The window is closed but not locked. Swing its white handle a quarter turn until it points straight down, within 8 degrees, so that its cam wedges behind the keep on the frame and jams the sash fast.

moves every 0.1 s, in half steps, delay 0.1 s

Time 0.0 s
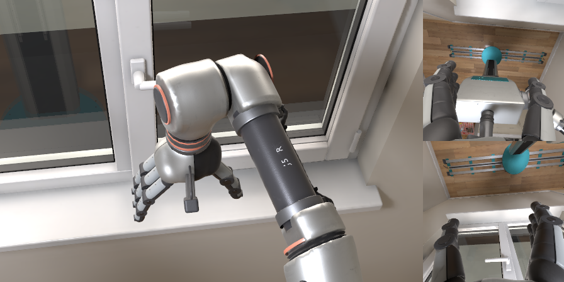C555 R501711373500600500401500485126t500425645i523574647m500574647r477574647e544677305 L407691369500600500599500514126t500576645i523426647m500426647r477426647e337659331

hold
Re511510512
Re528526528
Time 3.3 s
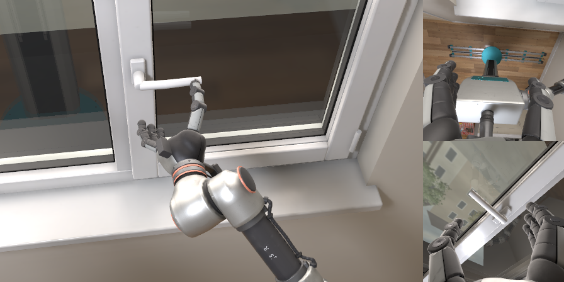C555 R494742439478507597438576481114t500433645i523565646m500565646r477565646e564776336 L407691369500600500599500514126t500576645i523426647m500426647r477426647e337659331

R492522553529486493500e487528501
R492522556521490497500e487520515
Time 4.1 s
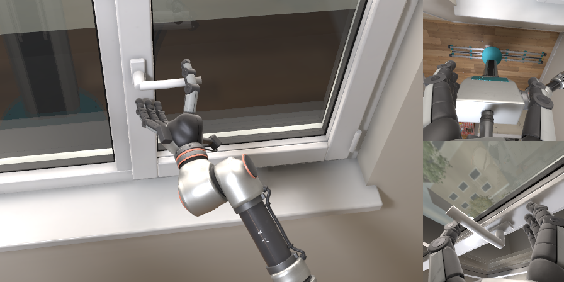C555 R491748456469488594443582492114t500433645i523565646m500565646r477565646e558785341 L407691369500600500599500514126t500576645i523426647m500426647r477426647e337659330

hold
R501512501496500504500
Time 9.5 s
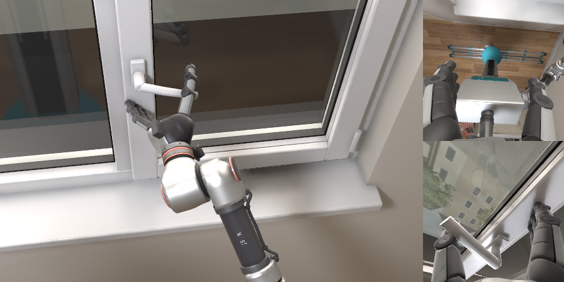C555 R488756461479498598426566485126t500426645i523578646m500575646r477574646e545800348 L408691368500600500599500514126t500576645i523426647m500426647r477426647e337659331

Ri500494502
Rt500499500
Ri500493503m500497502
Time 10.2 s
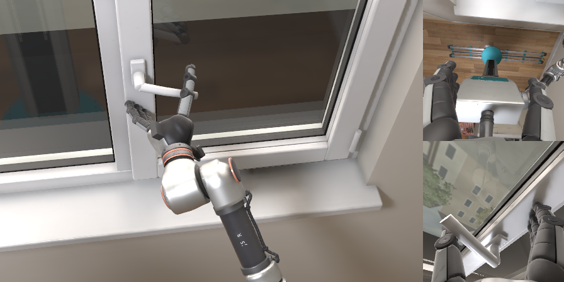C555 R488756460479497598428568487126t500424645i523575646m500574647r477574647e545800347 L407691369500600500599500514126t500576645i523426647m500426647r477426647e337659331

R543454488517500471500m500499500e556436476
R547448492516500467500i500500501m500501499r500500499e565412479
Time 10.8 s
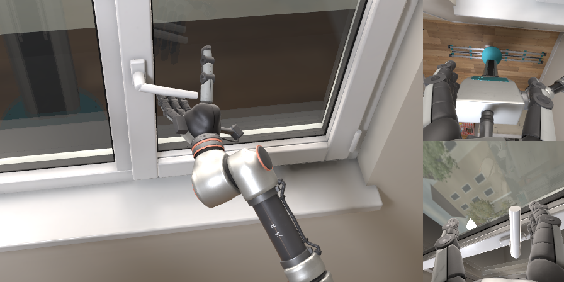C555 R501740458475489596456590499126t500424645i523572647m500573647r477573646e562777340 L407691369500600500599500514126t500576645i523426647m500426647r477426647e337658331

R506462500506500473500
R503464497504500475500
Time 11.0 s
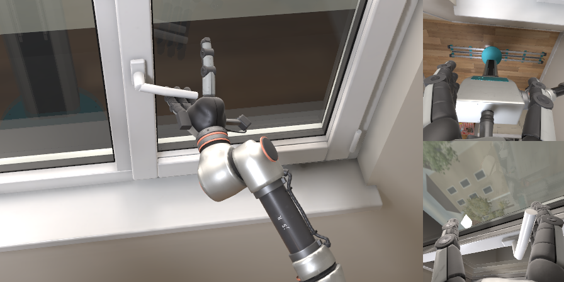C555 R502737459474490596466594501126t500424645i523577645m500575646r477574646e566768339 L407691370500600500599500514126t500576645i523426647m500426647r477426647e337659331

R506458497504500478500i500494503
R509454498505500482500i500488506m500492503
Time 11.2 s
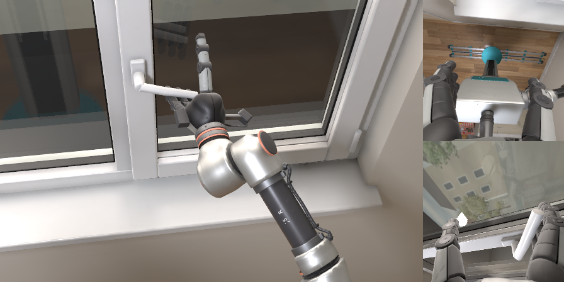C555 R501735459473491596474597501126t500424645i523586640m500582643r477578645e567763339 L407691370500600500599500514126t500576645i523426647m500426647r477426647e337659331

R512454495505500487500i500483509m500489506r500494503
R512460492503500492500i500480510m500486507r500492504e507458496
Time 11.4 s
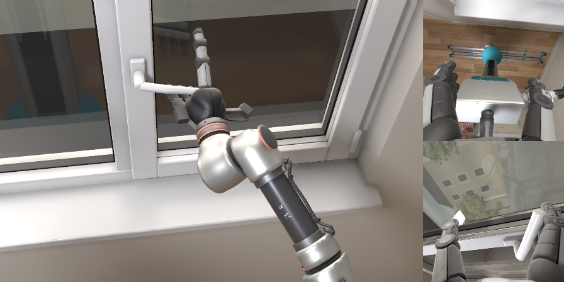C555 R501732459473491596479598503126t500424645i523587640m500583642r477581643e567759339 L407691370500600500599500514126t500576645i523426647m500426647r477426647e337659331

R510474493502500496500i500478510m500484507r500489505e506468495
R506506495501498510500i500476510m500482508r500487506
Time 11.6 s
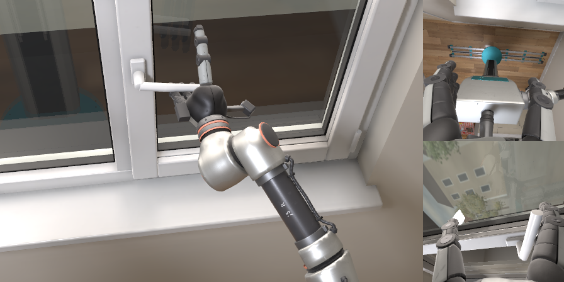C555 R502730459473491596480598503126t500424645i523584642m500583642r477582643e568757339 L407691370500600500599500514126t500576645i523426647m500426647r477426647e337659331

R500530494499498523500i500476509m500481507r500485506
R483542491494502529500i500481506m500485505r500488504
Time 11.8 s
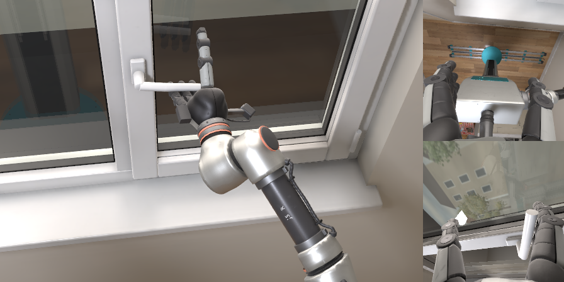C555 R502732459473490596474596503126t500424645i523572648m500574647r477575646e568758339 L407691369500600500599500514126t500576645i523426647m500426647r477426647e337658331

R464546493493504531500i500495502m500496501r500496501e464610519
R455544498494504532500i500509497m500507498r500504499e451610526
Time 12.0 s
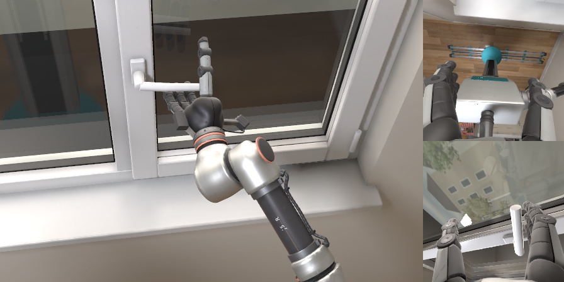C555 R500737457476489596463593501123t500424645i523560651m500564650r477567649e565768340 L408691369500600500599500514126t500576645i523426647m500426647r477426647e337658331

R453542499494504532500i500513496m500509497r500506498
R459538499494504532500r500505498
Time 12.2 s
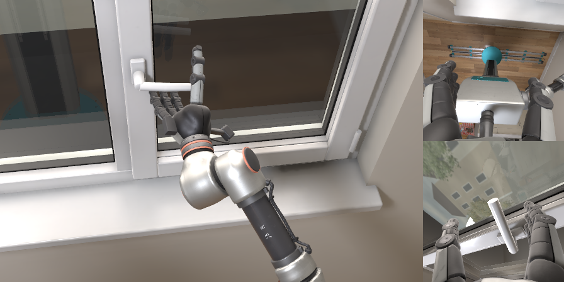C555 R495742457478488597451587500126t500424645i523566650m500569649r477570648e560780342 L407691369500600500599500514126t500576645i523426647m500426647r477426647e337658331

R467530503494504532500i500506498m500504499e422602524
R478518512496504528500e422586527
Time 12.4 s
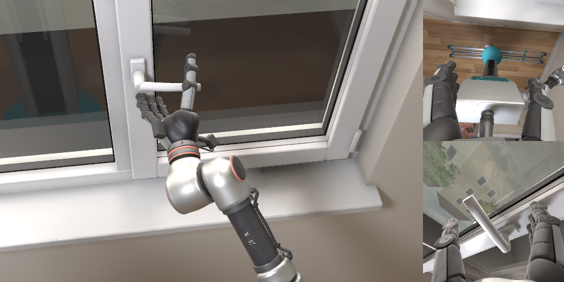C555 R492745457480488597444583499126t500424645i523571648m500572647r477572647e553791345 L407691370500600500599500514126t500576645i523426647m500426647r477426647e337658331

R486510518496502522500e442552525
R491506517
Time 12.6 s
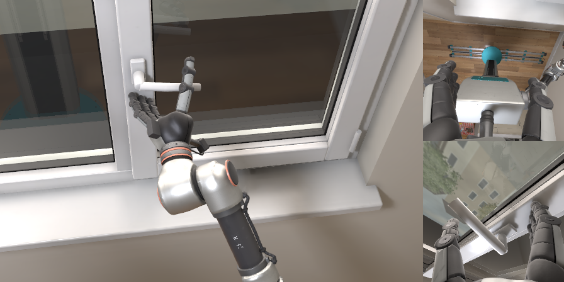C555 R489747458483488598433574498126t500424645i523575647m500574647r477573647e544801348 L407691369500600500599500514126t500576645i523426647m500426647r477426647e337659331

R494504517
Ri500498500
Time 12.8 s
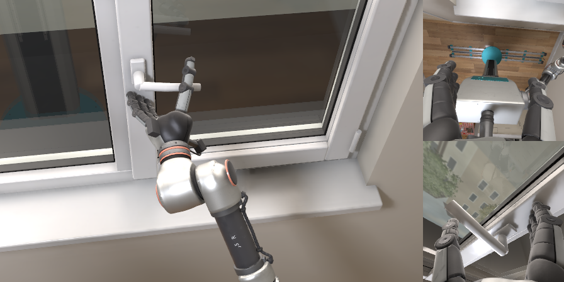C555 R489748459483489598431573496126t500424645i523575646m500574647r477574647e542803349 L408691368500600500599500514126t500576645i523426647m500426647r477426647e337659331

hold
hold
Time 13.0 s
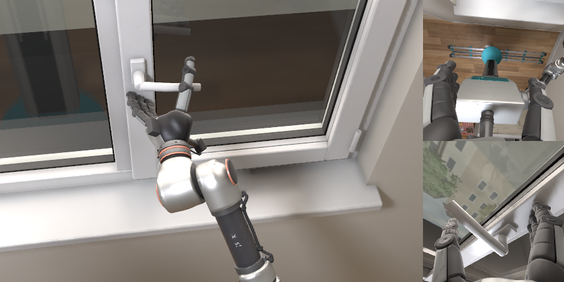C555 R488748459483490598431573496126t500424645i523575646m500574647r477574647e542802350 L408691368500600500599500514126t500576645i523426647m500426647r477426647e337659331

Ri500498501
R496506514m500500499
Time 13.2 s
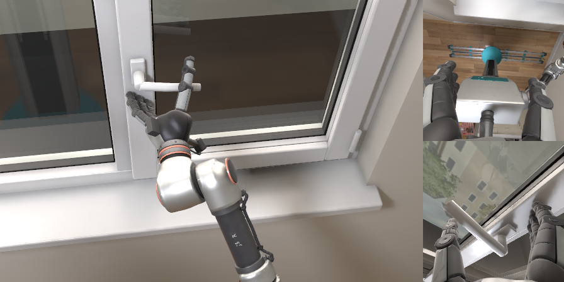C555 R488748459483490598432573495126t500424645i523575646m500574647r477574647e542802350 L408691368500600500599500514126t500576645i523426647m500426647r477426647e337659331

R499516514505504506500i500497502e472532496
R499530514504504510500e458548489
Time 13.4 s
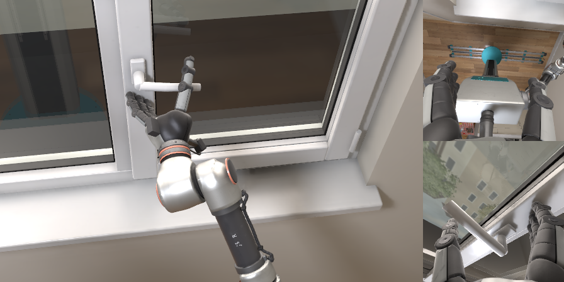C555 R488748459483490598431572495126t500424645i523574646m500574647r477574647e542802350 L408691368500600500599500514126t500576645i523426647m500426647r477426647e337659331

R496538517504502510500e447556486
R498540518502502509500e440558484
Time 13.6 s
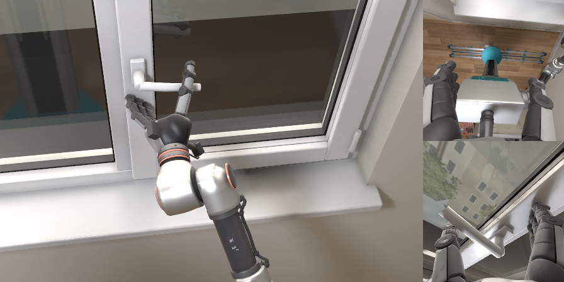C555 R488751459483490598428570495126t500424645i523574646m500574646r477574647e539806349 L407691368500600500599500514126t500576645i523426647m500426647r477426647e337659331

R495542518502504509500e433558485
R491550519502504511500t500503501e429560484
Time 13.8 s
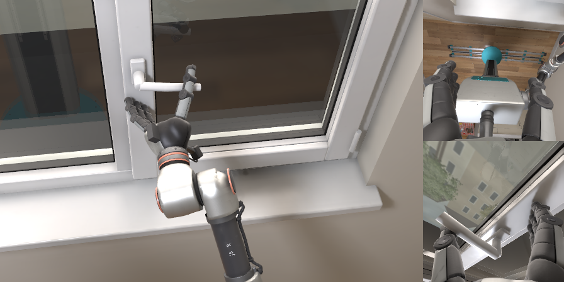C555 R488753459483489598427568495126t500421644i523574646m500574646r477574647e535810347 L407691368500600500599500514126t500576645i523426647m500426647r477426647e337658331

R488558519501502513500t500509504e432558481
R483564520496500514500t500515507e443548479
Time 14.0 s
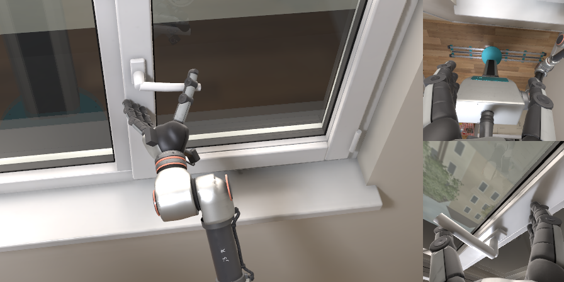C555 R487755458484488598426567496126t500411638i523573647m500574646r477574647e529815346 L407691367500600501599500514126t500576645i523426647m500426647r477426647e337658331

R479566519494498517500t500520510e457536477
R474566513491496519500t500524512
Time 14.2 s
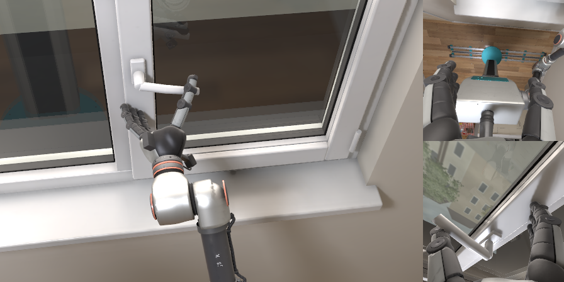C555 R486759458485489598425565496126t500409636i523572647m500574646r477574647e525819345 L407691367500600500599500514126t500576645i523426647m500426647r477426647e337659331

R467562505486492521500t500527513i500501499
R462556502483488523500t500530514i500502499
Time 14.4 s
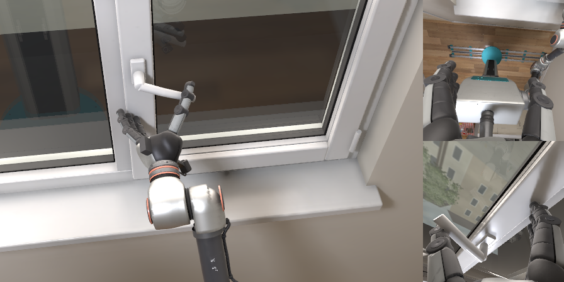C555 R483763457484491598422562493126t500410636i523572648m500574646r477574647e522821343 L408691367500600500599500514126t500576645i523426647m500426647r477426647e337659331

R456550499483488523500t500534515
R451548496483488520500t500536516
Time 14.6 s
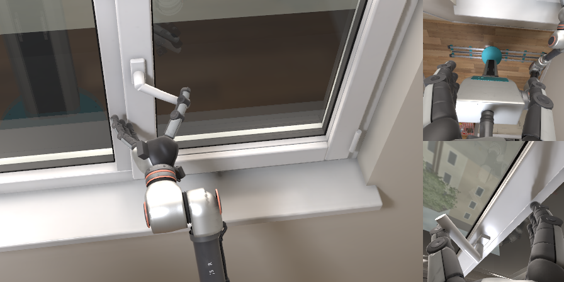C555 R481766456482494598420558489126t500410637i523573647m500574646r477574647e520823342 L408691368500600500599500514126t500576645i523426647m500426647r477426647e337659331

R446542495482486519500t500538515
R442536493482486519500t500539514e483508494
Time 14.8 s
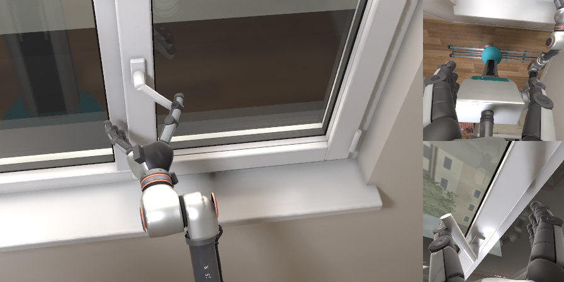C555 R477769454479498598416552483126t500414639i523574647m500574646r477574647e517825341 L408691368500600500599500514126t500576645i523426647m500426647r477426647e337659331

R438530494485486519500t500540513
R435524494486486518500
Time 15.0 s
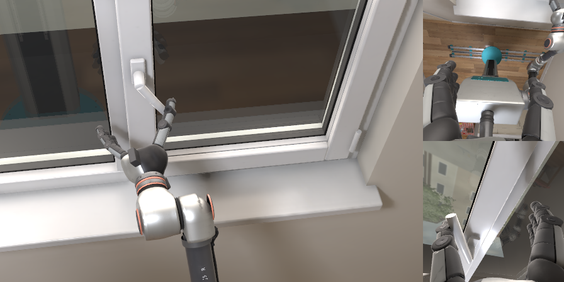C555 R475770452476501597414547479126t500417641i523574647m500574646r477574647e515825340 L409691368500600500599500514126t500576645i523426647m500426647r477426647e337659331

R437520495488488516500t500537512
R441514497489490512500
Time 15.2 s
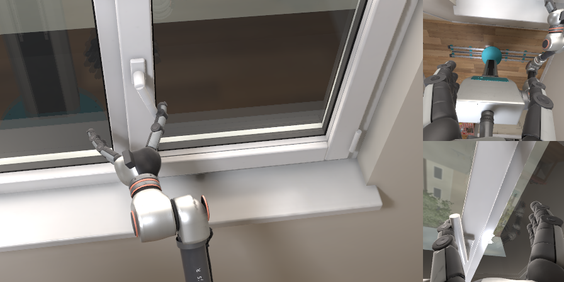C555 R469772450472503596412540473126t500419642i523574647m500574646r477574647e513826340 L409691368500600500599500514126t500576645i523426647m500426647r477426647e337658331

R445512499492490510500t500535511
R449510500494492508500
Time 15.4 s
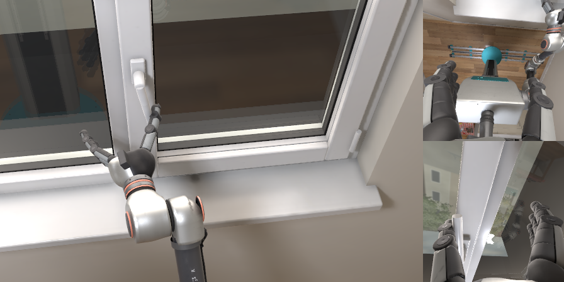C555 R466772449471504596411536471126t500419643i523574647m500574646r477574647e509828341 L409691369500600500599500514126t500576645i523426647m500426647r477426647e337658331

R452510500494492505500
R456510502494492503500t500534511
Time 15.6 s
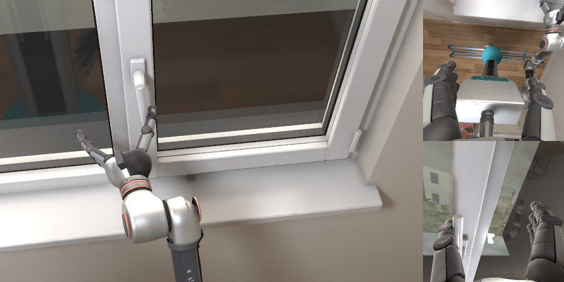C555 R464772449470504595410533470126t500419643i523574647m500574646r477574647e507828341 L409691369499600500599500514126t500576645i523426647m500426647r477426647e337658331

R462510502
hold
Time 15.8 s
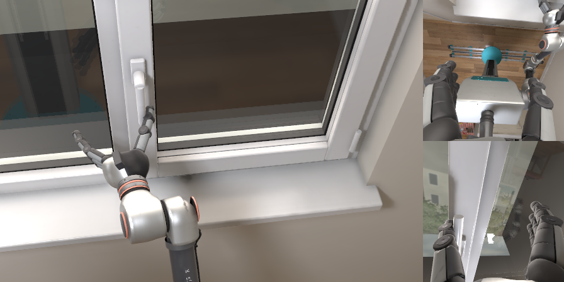C555 R463772449469504595410532469126t500419642i523574647m500574646r477574647e506829341 L409691369500600500599500514126t500576645i523426647m500426647r477426647e337658331

hold
R494510508e528492499
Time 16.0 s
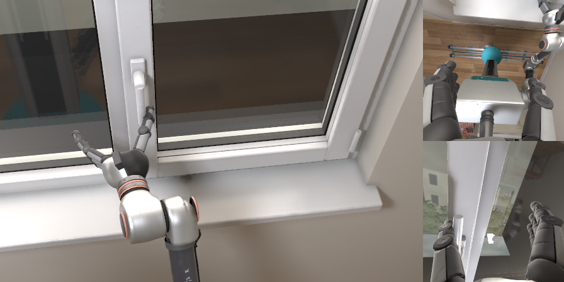C555 R463772449469504595410531469126t500418642i523574647m500574646r477574647e505829341 L409691369500600500599500514126t500576645i523426647m500426647r477426647e337658331

R522510512e551484494
R539508513e559480490
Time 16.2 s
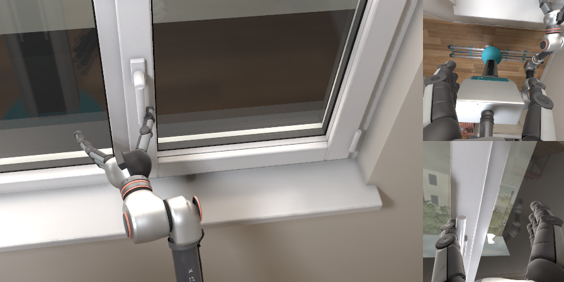C555 R465772449468505595410531469126t500427646i523574647m500574646r477574647e508828341 L408691369500600500599500514126t500576645i523426647m500426647r477426647e337658331

R551504505t500521505e560480483
R559496473t500509502e561484461
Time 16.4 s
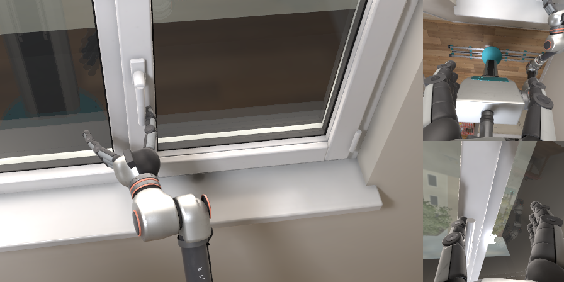C555 R469772450467505594411531467112t500444652i523574647m500574646r477574647e513826340 L406691369500600500599500515126t500576645i523426647m500426647r477426647e337658331

R563490438t500488497e560486438
R555486418t500478493e552490426
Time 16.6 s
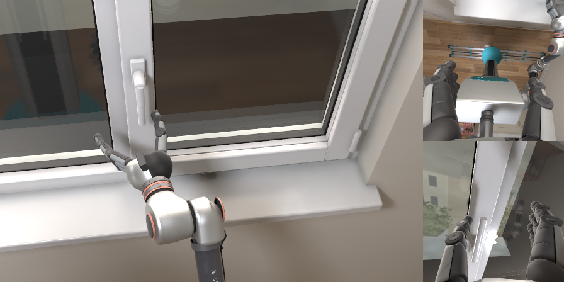C555 R476772446467506594411531467107t500449653i523574647m500574646r477574647e519825336 L406691370500600500599500514126t500576645i523426647m500426647r477426647e337659331

R544484414t500478493e541490423
R531486424t500485494e531490426
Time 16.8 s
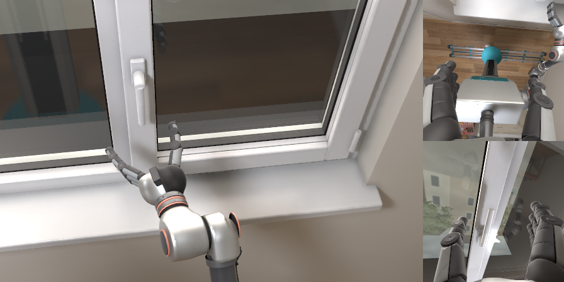C555 R482770436467506594411531467121t500436649i523574647m500574646r477574647e525824328 L408691369500600500599500514126t500576645i523426647m500426647r477426647e337659331

R521490440500500500500e521490437
R511496468
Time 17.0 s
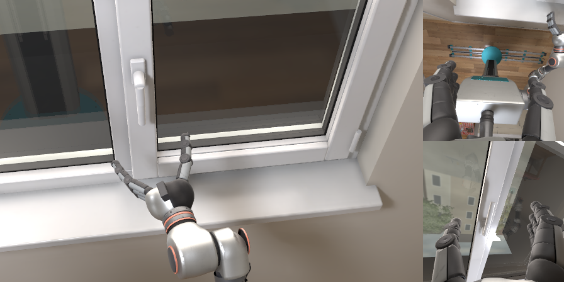C555 R486769428467506594411531467126t500427646i523574647m500574646r477574647e529822319 L407691369500600500599500514126t500576645i523426647m500426647r477426647e337658331

hold
hold
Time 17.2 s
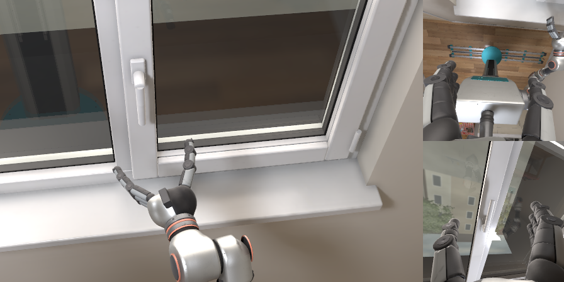C555 R486768426467506594411531467126t500426645i523574647m500574646r477574647e530822315 L407691369500600500599500514126t500576645i523426647m500426647r477426647e337658331

Rt500499500
hold
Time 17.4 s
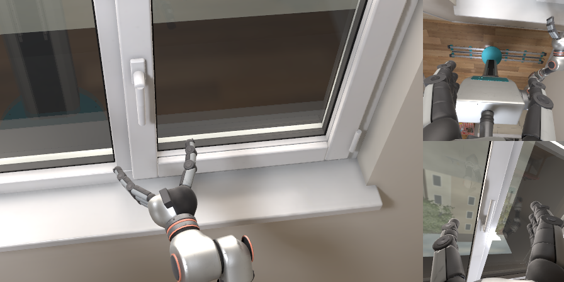C555 R487768426467506594411531467126t500425645i523574647m500574646r477574647e530822315 L407691369500600500599500514126t500576645i523426647m500426647r477426647e337658331

hold
R500500500
hold
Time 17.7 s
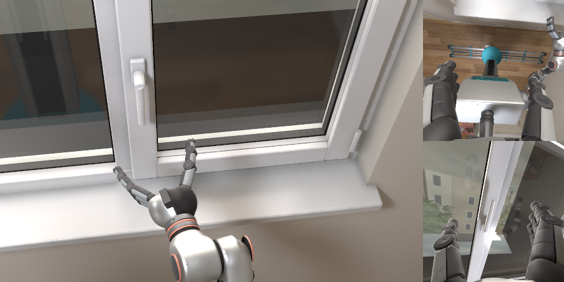C555 R487768426467506594411531467126t500424645i523574647m500574646r477574647e530822315 L407691369500600500599500514126t500576645i523426647m500426647r477426647e337658331

hold
hold
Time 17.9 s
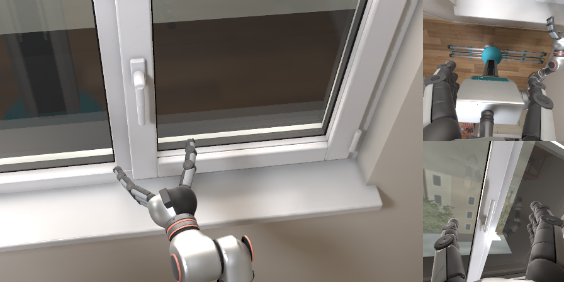C555 R487768426467506594411531467126t500424645i523574647m500574646r477574647e530822315 L407691369500600500599500514126t500576645i523426647m500426647r477426647e337658331

hold
hold
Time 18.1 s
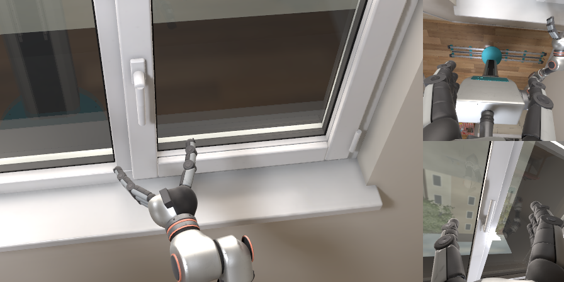C555 R487768426467506594411531467126t500424645i523574647m500574646r477574647e530822315 L407691369500600500599500514126t500576645i523426647m500426647r477426647e337658331

hold
hold
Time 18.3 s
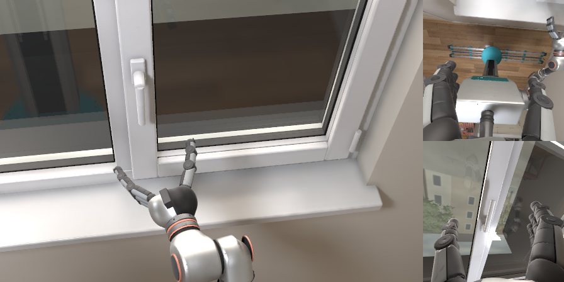C555 R487768426467506594411531467126t500424645i523574647m500574646r477574647e530822315 L407691369500600500599500514126t500576645i523426647m500426647r477426647e337658331

hold
